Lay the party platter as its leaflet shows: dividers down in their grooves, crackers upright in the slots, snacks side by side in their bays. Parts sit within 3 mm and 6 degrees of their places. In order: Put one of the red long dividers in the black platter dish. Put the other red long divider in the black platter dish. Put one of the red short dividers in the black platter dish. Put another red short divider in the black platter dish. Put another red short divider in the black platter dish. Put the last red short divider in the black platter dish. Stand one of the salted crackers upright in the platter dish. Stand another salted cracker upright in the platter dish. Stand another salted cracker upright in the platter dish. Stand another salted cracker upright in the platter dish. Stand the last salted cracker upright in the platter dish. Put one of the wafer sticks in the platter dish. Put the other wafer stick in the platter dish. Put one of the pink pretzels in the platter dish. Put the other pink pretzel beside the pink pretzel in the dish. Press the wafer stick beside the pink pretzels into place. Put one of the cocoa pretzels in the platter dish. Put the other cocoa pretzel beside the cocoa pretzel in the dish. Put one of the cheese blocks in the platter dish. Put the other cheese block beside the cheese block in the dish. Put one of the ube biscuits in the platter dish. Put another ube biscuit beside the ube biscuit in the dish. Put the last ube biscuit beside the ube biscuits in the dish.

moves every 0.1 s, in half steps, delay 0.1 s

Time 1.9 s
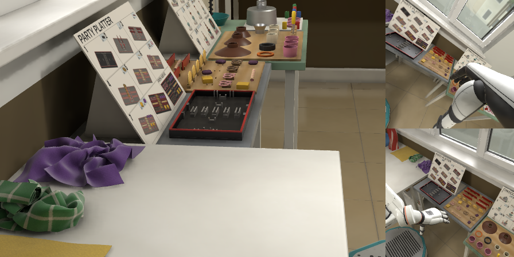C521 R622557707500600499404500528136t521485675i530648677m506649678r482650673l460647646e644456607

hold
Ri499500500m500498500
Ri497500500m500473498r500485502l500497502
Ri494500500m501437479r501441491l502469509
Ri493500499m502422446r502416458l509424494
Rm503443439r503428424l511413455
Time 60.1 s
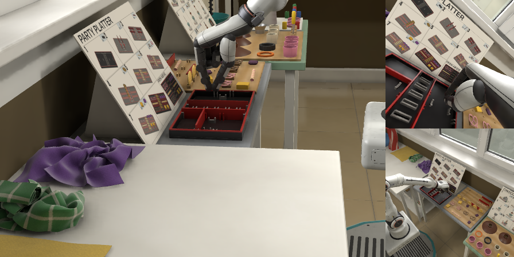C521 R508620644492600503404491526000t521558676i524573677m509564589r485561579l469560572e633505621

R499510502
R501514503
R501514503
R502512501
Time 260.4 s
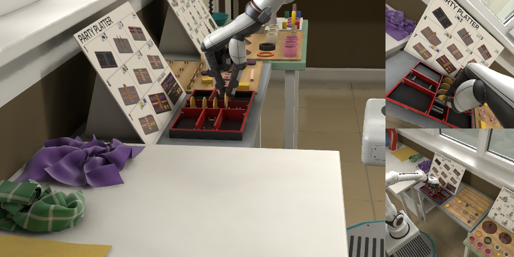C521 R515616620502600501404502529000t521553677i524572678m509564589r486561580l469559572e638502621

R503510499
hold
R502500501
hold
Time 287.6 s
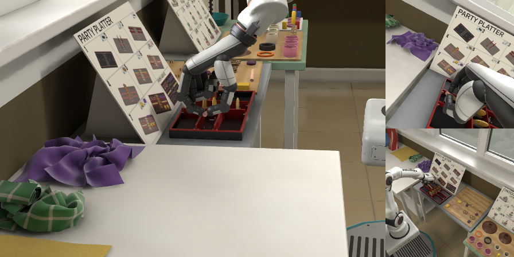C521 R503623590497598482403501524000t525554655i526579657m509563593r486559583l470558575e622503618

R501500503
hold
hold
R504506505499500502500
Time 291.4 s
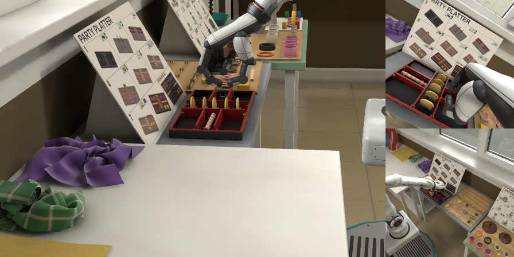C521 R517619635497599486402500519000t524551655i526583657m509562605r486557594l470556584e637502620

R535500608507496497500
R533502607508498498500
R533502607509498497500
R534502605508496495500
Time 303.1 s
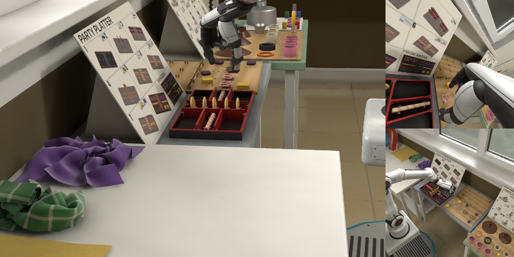C521 R516610664509598516437494577042t521522677i521609678m508562605r486557593l470555585e628503621

R504500524494534506500t500502500i500495500
R504498524494534506500t500503500
R504498524494534506500t500499500i500499500
R504500524495534508500t500507499i500493499m500500499r500500499l500500499
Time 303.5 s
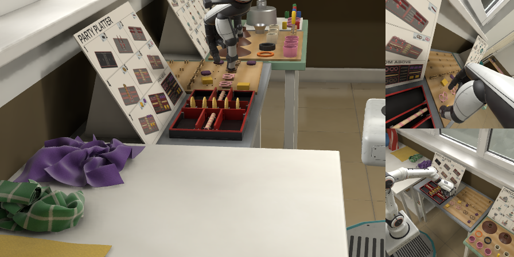C521 R517609669507599508459495591034t521527677i522604678m508562605r486557593l470555585e624503622

R504506527495534508500t500502500i500499500m500500501r500500501l501500500
R506512528494534506500t500506499i500495499m501500500r499500500l500500499
R505532532495530504500t500499500i500502500m500500501r500500501l500500501
R506548535497524505500
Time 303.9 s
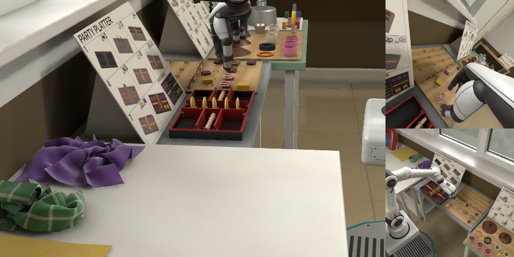C521 R517612674503600502485498599028t521531676i522601678m509562605r486557594l470555584e619504623

R506548528498514503500t500498501
R504534517499506502500
R502516508500502500500
hold
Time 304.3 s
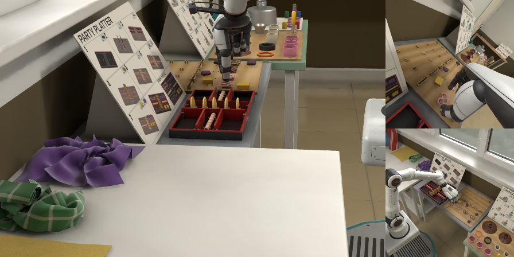C521 R518621679501600500494500600031t521530677i522603678m509562605r486557594l470555585e612505626

R502498501
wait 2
R499514497
R499528497503498499500
R499530497
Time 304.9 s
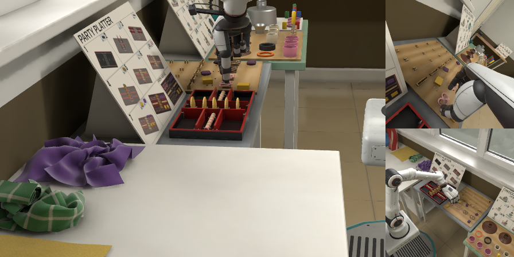C521 R518622679501600500494500600031t521530677i522603678m509562605r486557594l470555585e611506626

R500518500
R502508501
hold
R503502499
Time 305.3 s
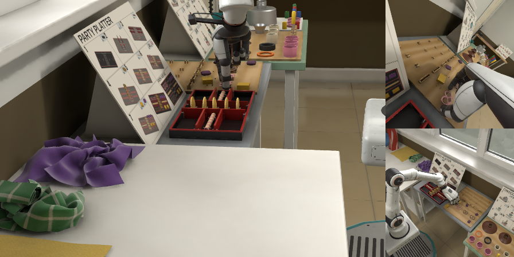C521 R517627679501600501494499600031t521530677i522603678m509562605r486557594l470555585e608507627

Rt500501499
Rt500504499i499499500
Rt500506500i500497501
R502500501500500500500t500504500
Rt500504500i500496500
Rt500504500i500493499
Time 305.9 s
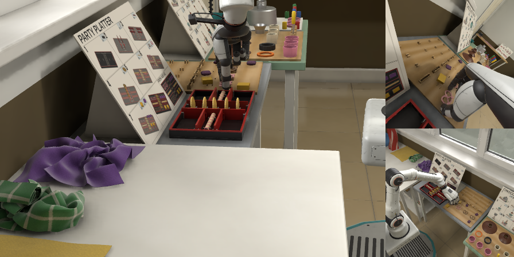C521 R517627679501600501494499600027t522534677i522601679m509562605r486557594l470555585e609507627

hold
Rt500499500i500499500
Rt500503499i500496499m500500499r500500498l501500498
Rt500504499m500500495r500500496l501500496
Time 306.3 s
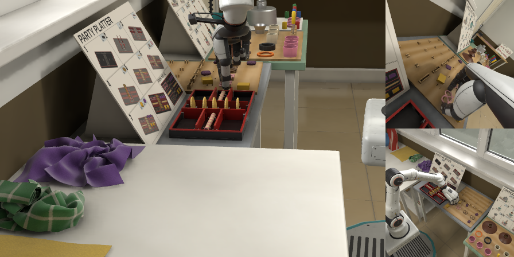C521 R517627679501600501494499600024t522535677i522599678m509562605r486557594l470555585e609507627

Rt500505499i500495499r500500496
Rm500500495r500500496l501501496
Rm500500496r500500496l501501496
Rm500500496r500500496
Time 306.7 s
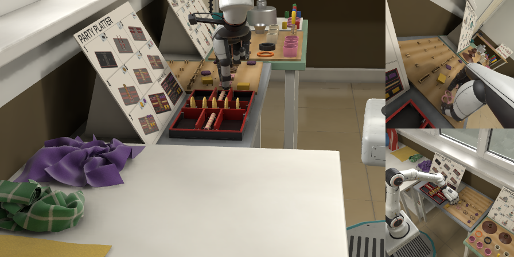C521 R517627679501600501494499600024t522535676i522598678m509562600r486557590l470556581e608507627

Rm500500496r499501497l500501497
hold
R503498499m500501498r499502498
R503494499
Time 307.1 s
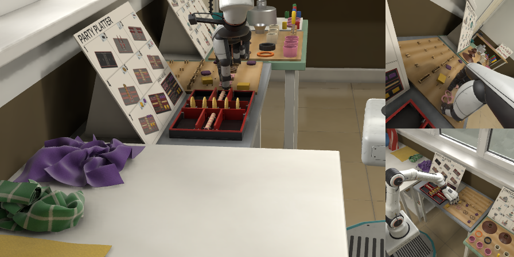C521 R517627679501600501494499600024t522535676i522598678m509562595r486557586l470557577e608507627

R500486500
R499476497
R497454486
R493438470
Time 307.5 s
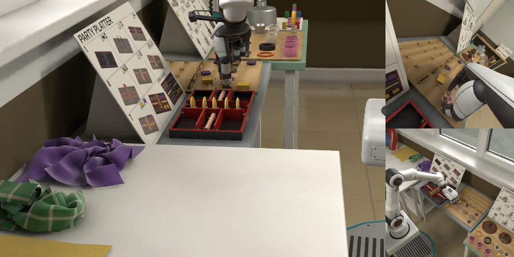C521 R517624679501600501494499600024t521535676i522598678m509563594r486558585l470557576e610506626

R489444440500502500500
R484466414
R481484400
R482496395
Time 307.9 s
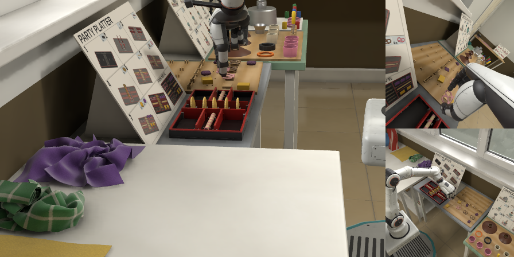C521 R515614667501600502495498600024t521535676i522598678m509563594r486559585l470557576e614505623

R482502395496502500500
R480502394496502500500
R476500397
R472500396
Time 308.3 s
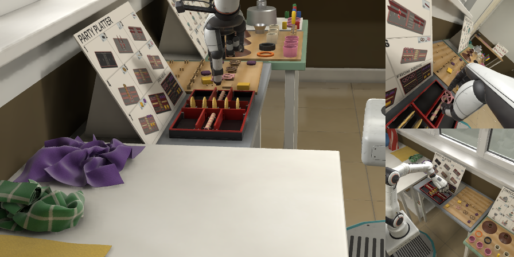C521 R510613644501600502496498600024t521535676i522598678m509563594r486559585l470557576e610506618

R466500397496502500500
R460502403
R454502406
R449506413497500501500
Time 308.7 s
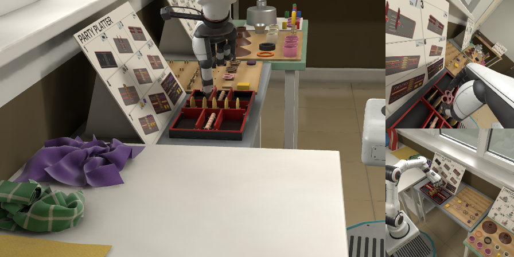C521 R503613622501600501497499600024t521535676i522598678m509563594r486559585l470557576e601510612

R455524426
R465544440
R479548458497500501500
R490540475
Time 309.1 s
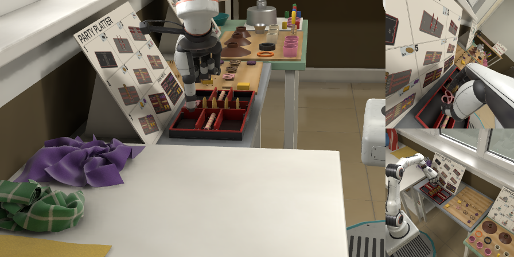C521 R493618605501600501497499600024t521535676i522598678m509563594r486559584l470557576e589517604

R498522489
hold
hold
hold
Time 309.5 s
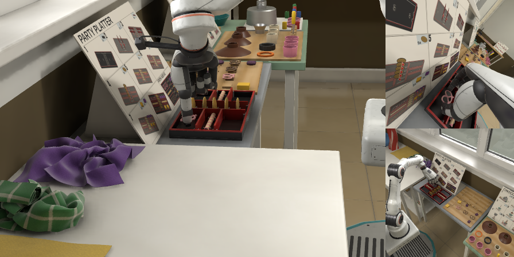C521 R491624602501600501497499600024t521535676i522598678m509563594r486559584l470557576e586519602

hold
R503506499501500503500
R502514497504498505500
R502516497
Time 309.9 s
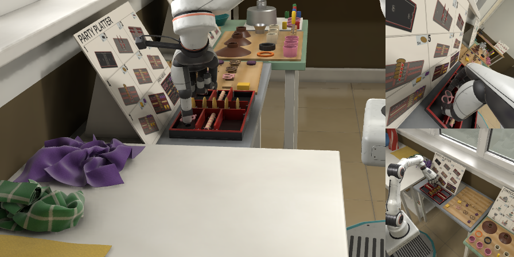C521 R491624602500600500497500600024t521535676i522598678m509563594r486559584l470557576e586519602

R501510498
R502504501499500502500
hold
hold
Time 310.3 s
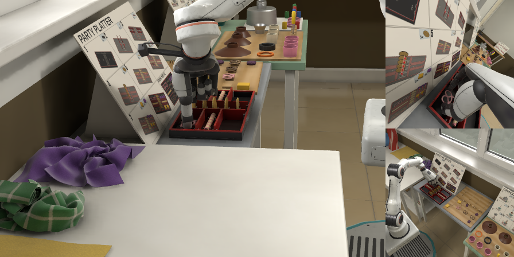C521 R491627601498600502496498600024t521535676i522598678m509563594r486559584l470557576e586520601

hold
Rt500502500i500498500
Rt501500500i500499500
Rt500499500i500501500
Rt500498500i500502500
hold
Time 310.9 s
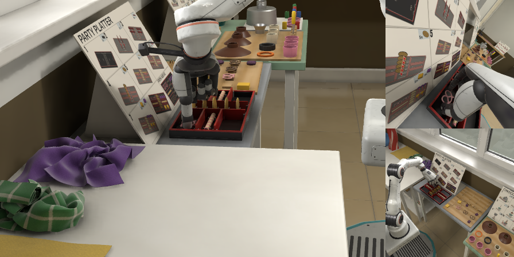C521 R491627601498600502496498600025t522534676i521599678m509563594r486559584l470557576e586520601

hold
R502496501500506500500t500499500
R502492501500516500500
R503488502498524499500t500499500m500499504r500500503l500499502
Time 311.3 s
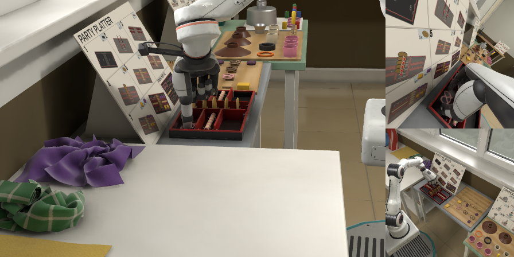C521 R491627601498600502498498600027t522533676i521601678m509563594r486559584l470557576e586520601

R503488502499530497500t500499500m500499508r500501504l500500504
R502490501499528497500m500500504r500500505l500500504
R502492501498522499500m500500503l500500504
R502494504498514499500t500499500m500500503r500500503
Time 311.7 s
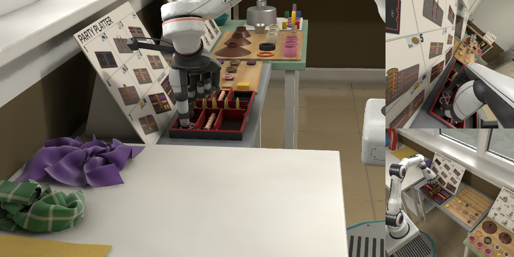C521 R491625601500600502518499598028t521532676i521601678m509562600r486559588l469557580e581523600

R501496503498508499500m500499505r500500503l500500502
R502498501500506500500m500500503l501499502
Rm500501503r500499502
R502498501500500500500
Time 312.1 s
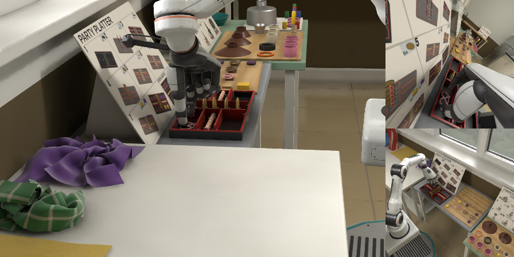C521 R491624601500600501526499596028t521532676i522601678m509561604r486559592l469557583e579525600

Rr500499501l501499501
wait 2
Rt500504500i500494500
hold
Rt500504500i500494500
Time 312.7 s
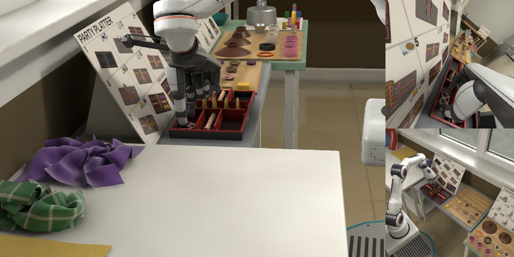C521 R491625601500600501526499596028t521532676i522600678m509562605r486557594l470555585e579525600

Rt500503500i500494499
Rt500503501i500494500
Rt500503500i500495500
Rt500504500i500496500
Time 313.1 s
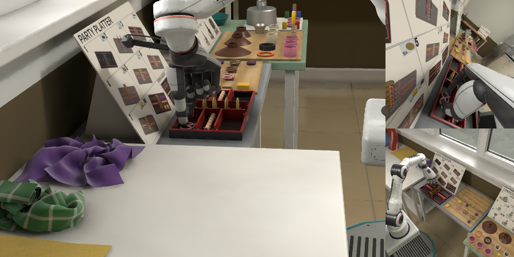C521 R491624601500600501526499596019t522537677i522592678m509562605r486557594l470555585e579525600

Rt500506500i500494500
hold
Rt499505500i500495500
Rt500505500i501494500
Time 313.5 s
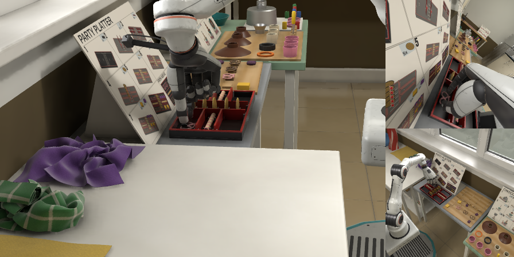C521 R491624601500600501526499596010t522543677i522586678m509562605r486557594l470555585e579525600

Rt500505500i501494500
Rt500505500
Rt500505500
Rt500505500
